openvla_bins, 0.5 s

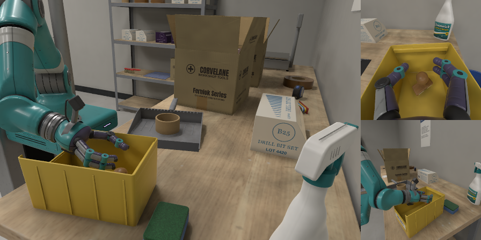R -131 69 513, 92 38 -4, -20 38 -90, 45, tips 0 -30 122, 10 29 123, -10 30 123. Camera 384, 3 -92 -39

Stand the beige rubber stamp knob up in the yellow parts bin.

130 73 105 127 129 127 111 128 128 128 128 128 128 128 128 128
